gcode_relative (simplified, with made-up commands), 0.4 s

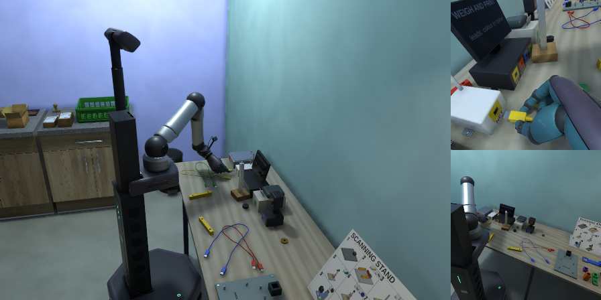R 530 107 37, 70 -18 -69, -25 -97 0, 4, tips 15 33 124, 16 58 126, 6 45 63, -10 43 55, -22 42 50. Base. Camera -429 -1578 1096, 44 79 -43, 88 -48 2

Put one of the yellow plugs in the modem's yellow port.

G91 G1 X9.5 Y-5.5 Z0.5 A2.3 B-1.0 C-3.0 S0.0
